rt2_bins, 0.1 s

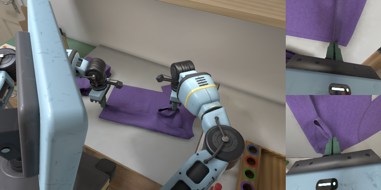R 614 -227 69, -1 0 -100, 99 13 -1, 2. L 514 82 45, 0 -1 -100, -99 -12 0, 3. Base. Camera 55 -296 743, 62 25 -74, 39 -92 2

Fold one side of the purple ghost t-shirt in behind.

0 128 128 128 128 128 128 255 128 128 128 128 128 128 242 128 128 128
